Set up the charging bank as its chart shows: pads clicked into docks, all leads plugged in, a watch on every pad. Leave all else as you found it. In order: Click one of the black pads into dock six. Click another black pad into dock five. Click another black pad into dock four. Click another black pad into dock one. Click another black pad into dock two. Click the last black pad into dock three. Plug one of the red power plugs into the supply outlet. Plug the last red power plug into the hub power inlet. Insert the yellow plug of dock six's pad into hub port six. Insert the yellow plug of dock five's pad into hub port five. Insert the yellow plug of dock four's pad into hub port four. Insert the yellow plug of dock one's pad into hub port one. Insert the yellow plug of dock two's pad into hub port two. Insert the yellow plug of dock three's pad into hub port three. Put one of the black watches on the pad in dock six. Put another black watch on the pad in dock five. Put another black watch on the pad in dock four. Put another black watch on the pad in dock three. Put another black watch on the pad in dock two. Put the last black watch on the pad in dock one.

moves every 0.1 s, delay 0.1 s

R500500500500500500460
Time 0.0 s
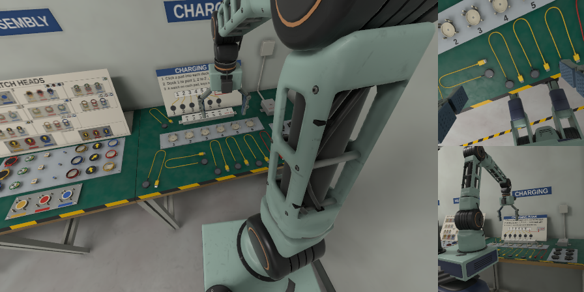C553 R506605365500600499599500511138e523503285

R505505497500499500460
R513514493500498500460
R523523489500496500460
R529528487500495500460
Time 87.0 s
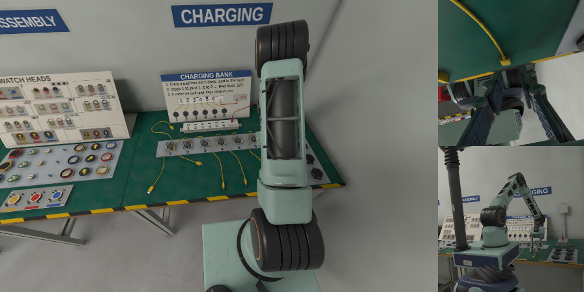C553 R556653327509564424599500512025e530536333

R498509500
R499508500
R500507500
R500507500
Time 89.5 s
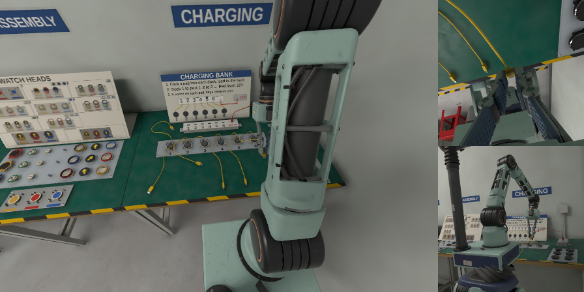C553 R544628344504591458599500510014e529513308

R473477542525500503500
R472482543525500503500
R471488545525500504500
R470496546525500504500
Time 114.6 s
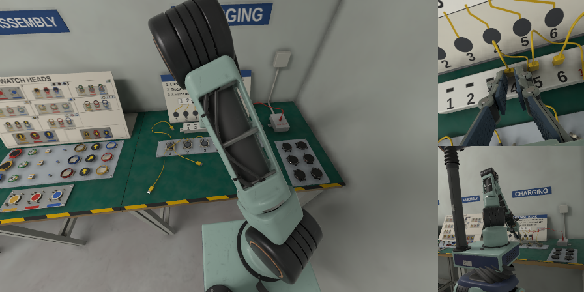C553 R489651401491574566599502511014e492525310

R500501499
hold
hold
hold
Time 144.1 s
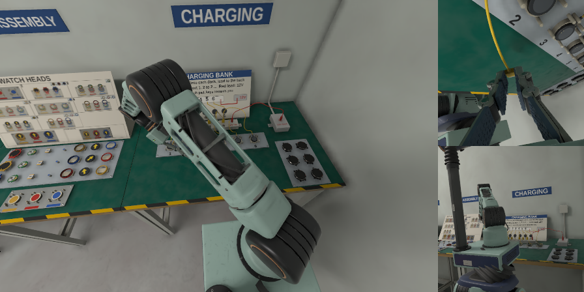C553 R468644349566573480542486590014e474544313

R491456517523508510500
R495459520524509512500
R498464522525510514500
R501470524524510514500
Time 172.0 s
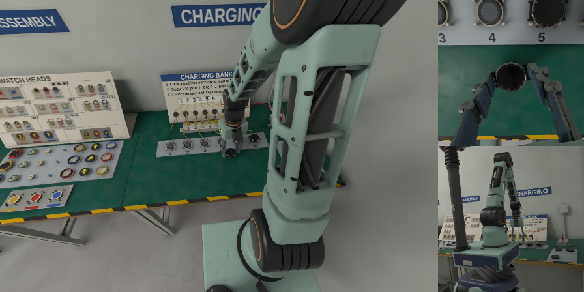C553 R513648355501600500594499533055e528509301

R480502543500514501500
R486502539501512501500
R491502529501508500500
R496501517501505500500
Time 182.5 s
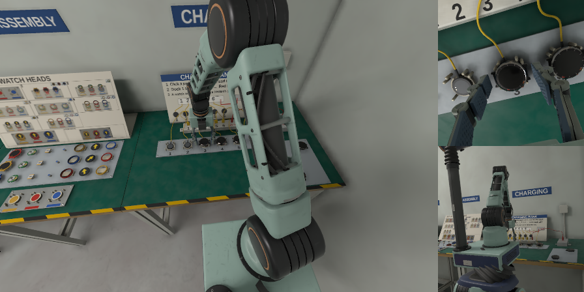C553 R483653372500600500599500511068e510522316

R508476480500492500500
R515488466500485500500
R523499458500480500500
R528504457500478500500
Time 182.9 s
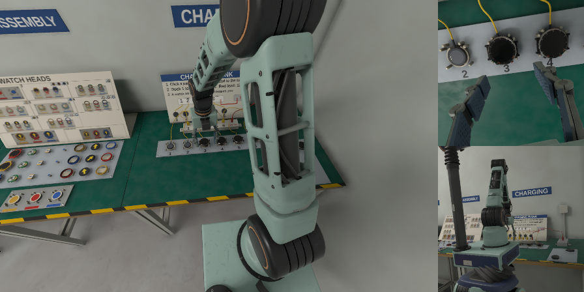C553 R487645362499600501597500526074e515514307

R537506463499476499500
R544504471499476499500
R549503480499477499500
R552501485499477499500
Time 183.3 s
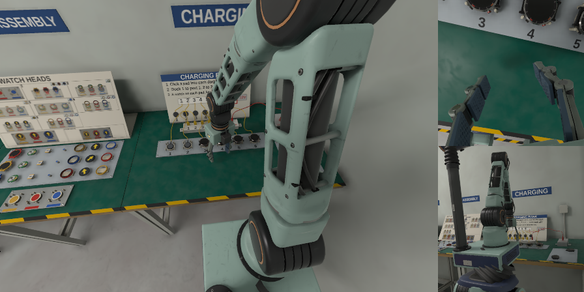C553 R505647347500600501581500559074e524508298

R553500488499478500500
R554500489500478499500
R554501489500478499500
R554500489499478499500
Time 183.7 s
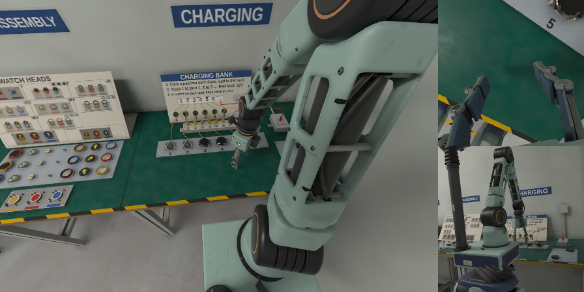C553 R528647342499600501557500582074e534505293

R553500490499478499500
R553500489500478499500
R555500489500478499500
R554500489500478498500
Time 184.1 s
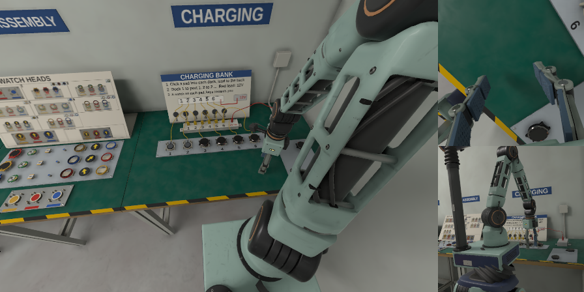C553 R551647337499600500527500596074e543505289

R553500490500478498500
R553500490500478499500
R552500490500478499500
R548500490500480499500
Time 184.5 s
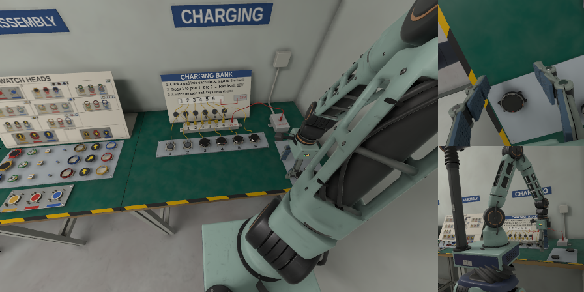C553 R574647332499600500494500600074e553506286

R539500492500484498500
R529500495500488498500
R515500497
R505500499
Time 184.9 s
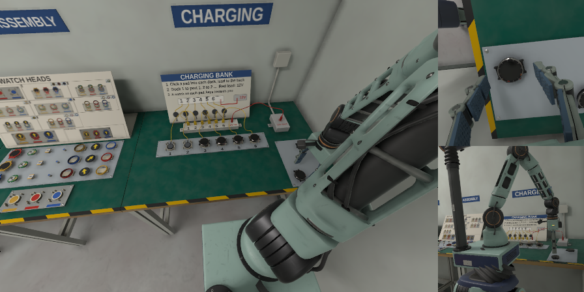C553 R590647329500600501472499596074e561508284

hold
R500500501500500500500
hold
hold
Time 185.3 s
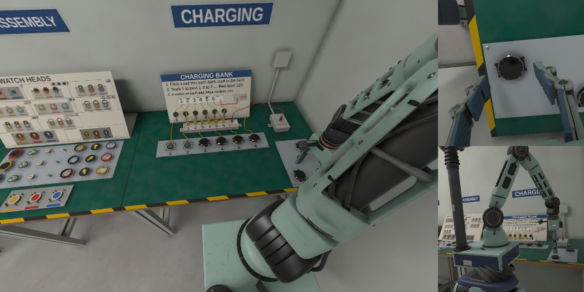C553 R590647329500600500472499596074e562508284

R499509500500500500494
R499517500
R500519500
R500515500
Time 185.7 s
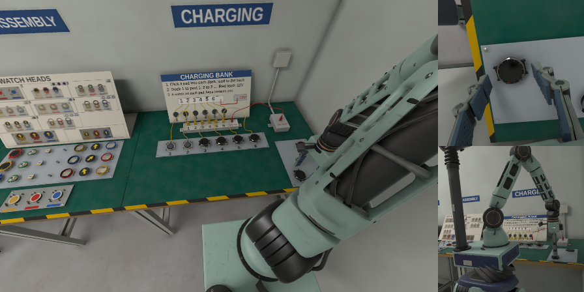C553 R590652329500600500472500596068e564509286

R499512500
R500509500
R500505499
R500502500
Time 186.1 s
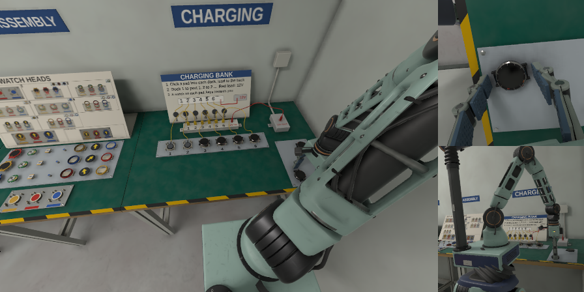C553 R590657329500600500472500596068e567512289

hold
hold
R500500500500500500460
R500500500500500500460
R500500500500500500460
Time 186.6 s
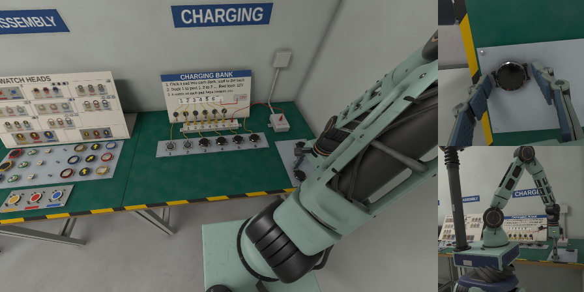C553 R590657329500600500472500596066e568512290

R500500500500500500460
R500500500500500500490
R500500500500500500490
R500497500500500500490
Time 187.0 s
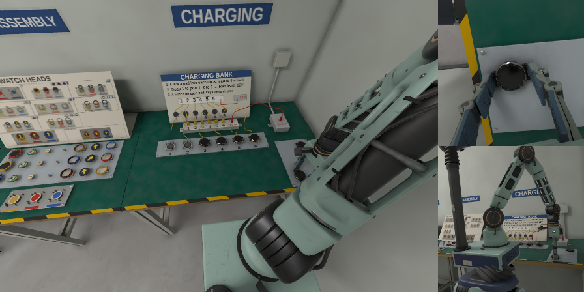C553 R590657329500600500472499596055e568512289

R499485500
R496474500500501500500
R481474502500506500500
R464481505499512500500
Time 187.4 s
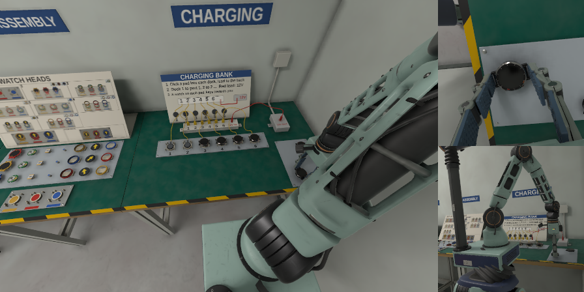C553 R589651329500600501473499596055e564509286

R452490506499516500500
R447497506500518501500
R446501506500518501500
R446501507500518501500
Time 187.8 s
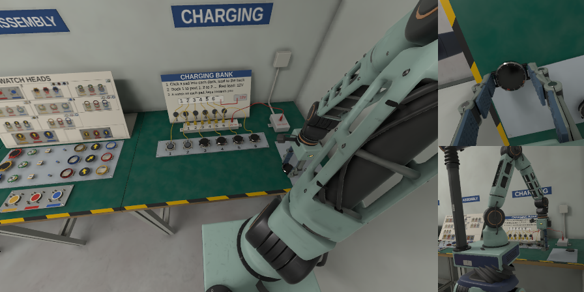C553 R570646331501600500495500600055e551505284

R446501507500518501500
R445501507501518502500
R445501507501518501500
R446501507500518501500
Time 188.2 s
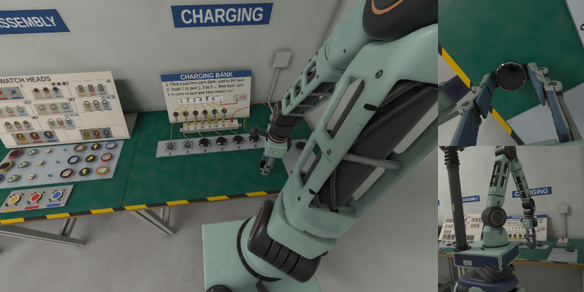C553 R546646334501600500522500598055e542503286

R445501507500519502500
R447501507500518502500
R446501506500518501500
R446501506500519501500
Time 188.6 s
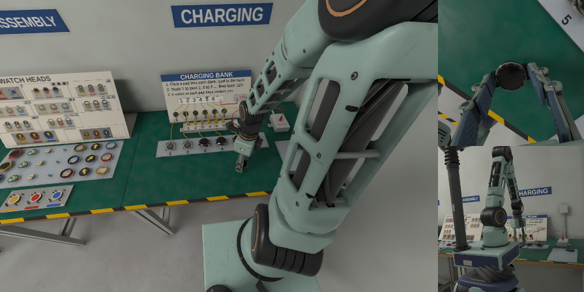C553 R523647337501600500548499588055e534504289

R446501507500519501500
R446501507500518502500
R446501507500518501500e481508514
R447500507500518501500
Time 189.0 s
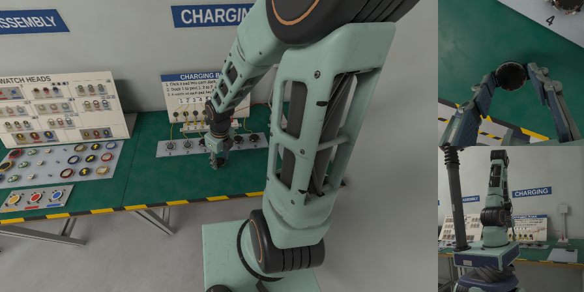C553 R499647340501600500570500571055e524506295

R447501512500520501500
R451502518501520501500
R457502528501520501500
R464502536501521501500
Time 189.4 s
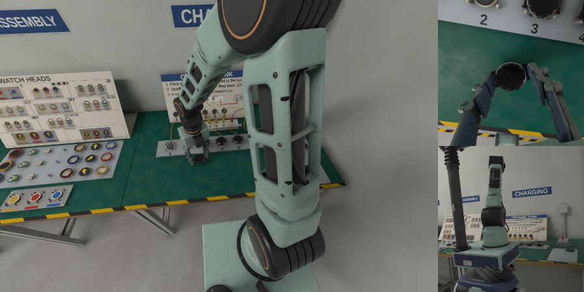C553 R477647345501600500588499548055e513511302

R473502543500520501500
R481502546501518501500
R488502537501513501500
R492501525501509501500
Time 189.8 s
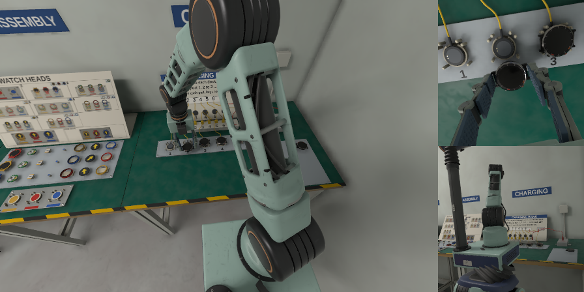C553 R464648363501600499598500519055e505521312

R497500514
R499500505501501500500
hold
hold
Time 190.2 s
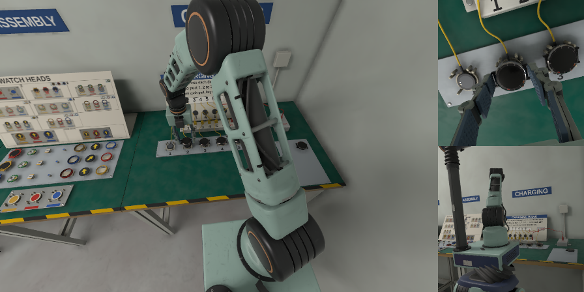C553 R462649370500600500599500511055e503524315

R501506500
R501511500
R500512499
R500509499
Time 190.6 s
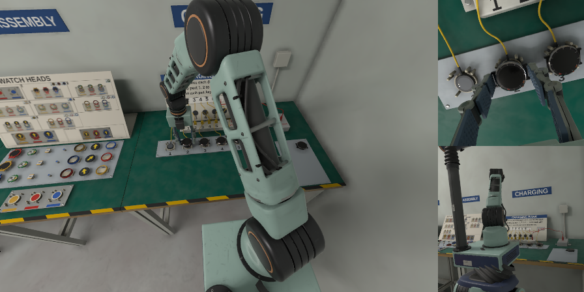C553 R462651370500600500599500511055e502525316

hold
hold
R500501500500500500512
hold
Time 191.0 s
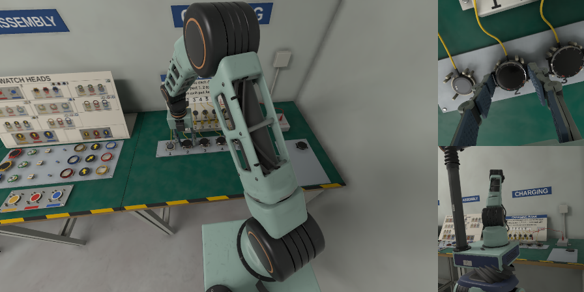C553 R462653370500600500599500511055e501526317

hold
hold
hold
hold
R500486499
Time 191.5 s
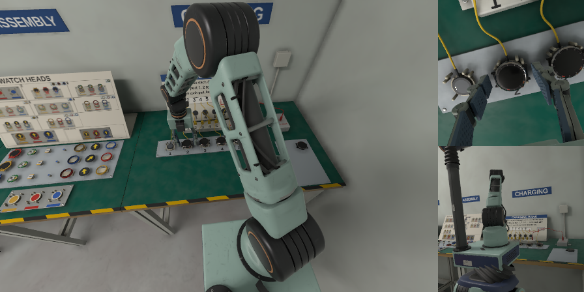C553 R462653370500600500599500511068e501526317

R502474495500502500506
R508476480500511500500
R515488465500522500500
R520498457500529500500
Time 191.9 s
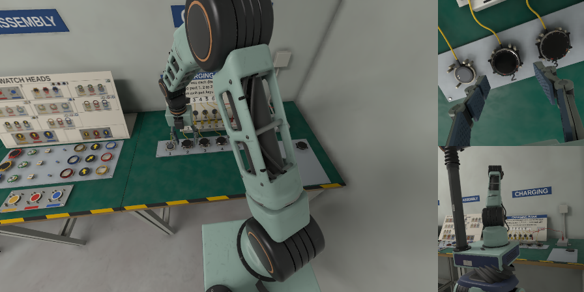C553 R464645364500600500600500500074e504520311

R525505457500533500500
R537506470499535500500
R548504486499536500500
R553502499499535500500
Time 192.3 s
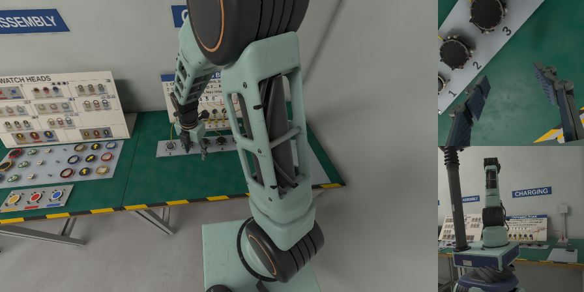C553 R478647349500600501587501451074e507512299

R554501506499534500500
R554500509500533500500
R555500510500533499500
R554500509500532499500
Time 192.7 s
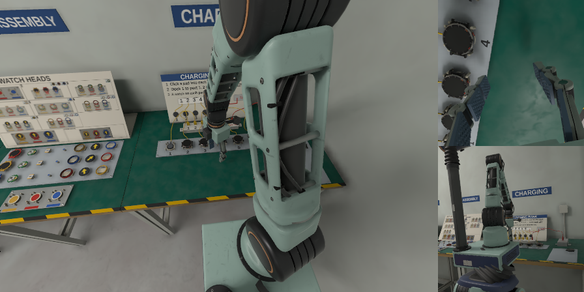C553 R501647351499600500551501414074e514509297

R553500510500531500500
R553500509500531500500
R554500509500532499500
R554500510500532499500
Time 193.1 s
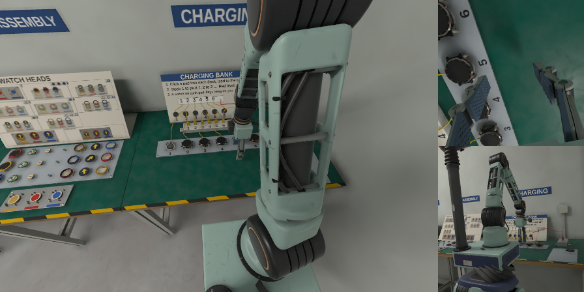C553 R525647355499600500505500400074e520509299

R554500510500532499500
R554501509500532499500
R554500509500532500500
R553500509500531500500
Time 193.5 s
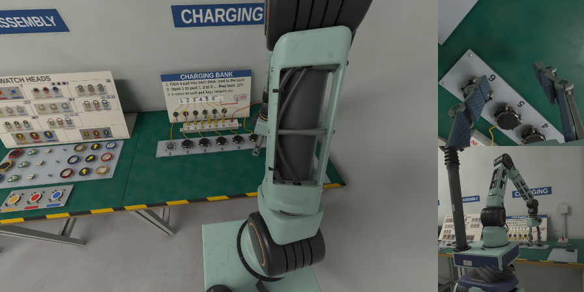C553 R548647360500600500456500410074e525511305

R553500509500531499500
R553500509500532499500
R552500509501532499500e517513518
R553500509501532499500
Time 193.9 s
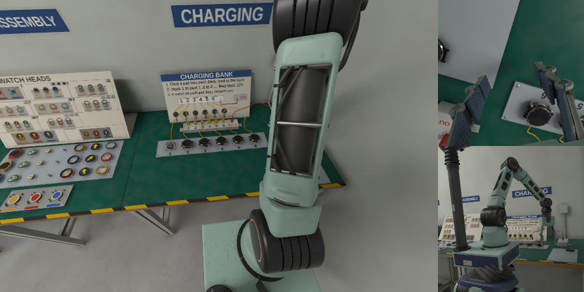C553 R572647364499600500419499441074e531516313

R553500509500531500500
R551501509500530500500
R549501509501529499500
R538500507501523499500
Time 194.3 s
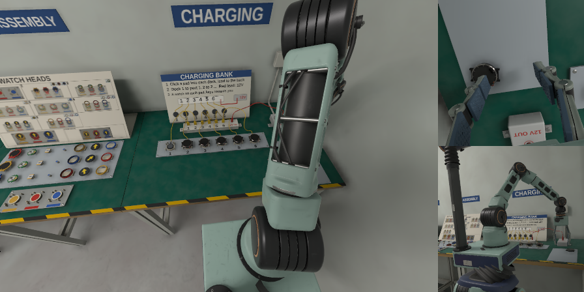C553 R595647368499600499401499485074e539524322

R528499504500517499500
R515500502500509499500
hold
hold
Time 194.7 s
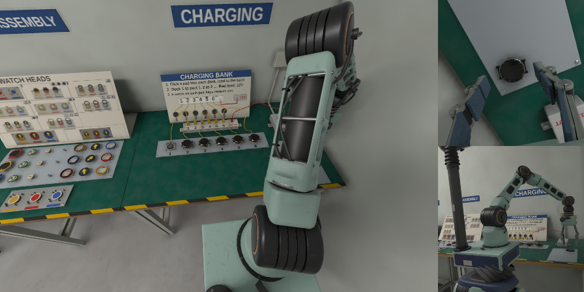C553 R605647369500600499400500506074e545530327

hold
R500509502500500500494
R499517504
R499518503
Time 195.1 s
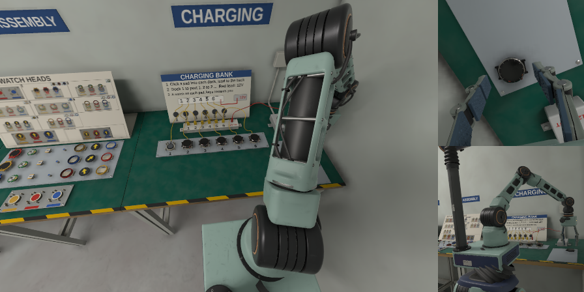C553 R605650370500600500400500506068e545531328

R500514501
R500512500
R500510500
R500506500
